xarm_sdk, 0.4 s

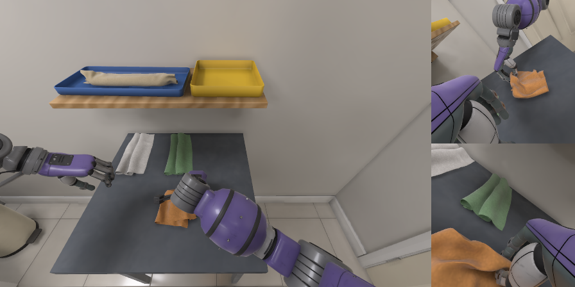R 459 72 23, 0 0 -100, 100 1 0, 0, tips 16 45 121, 20 58 124, 4 60 124, -12 57 122. L 428 341 132, 10 -13 -99, -25 96 -15, 34, tips 15 -22 124, 21 -71 126, 4 -71 125, -13 -72 121. Base. Head 0 45. Camera 166 0 561, 71 0 -70, 0 -100 0
right.set_servo_cartesian([459.3, 72.5, 22.9, -180.0, -0.1, 90.3])
right.set_gripper_position(0)
right.move_thumb(16.2, 44.5, 120.8)
right.move_index(20.4, 58.0, 124.3)
right.move_middle(4.1, 59.6, 124.0)
right.move_ring(-12.5, 57.2, 121.9)
left.set_servo_cartesian([428.0, 341.3, 132.1, -171.3, 3.7, -165.0])
left.set_gripper_position(298)
left.move_thumb(15.2, -22.3, 124.4)
left.move_index(21.1, -71.0, 125.7)
left.move_middle(4.3, -70.9, 125.4)
left.move_ring(-12.8, -71.8, 121.2)
base.move(0.0, 0.0, 0.0)
head.move(0.0, 44.7)

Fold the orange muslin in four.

right.set_servo_cartesian([459.3, 73.0, 25.4, -179.9, -0.2, 90.5])
right.move_thumb(17.4, 54.8, 117.2)
right.move_index(20.4, 47.9, 120.9)
right.move_middle(3.9, 55.3, 123.0)
right.move_ring(-12.5, 54.4, 121.9)
left.set_gripper_position(296)
left.move_thumb(15.2, -22.6, 124.4)
left.move_index(21.1, -70.9, 125.8)
left.move_middle(4.3, -71.0, 125.4)
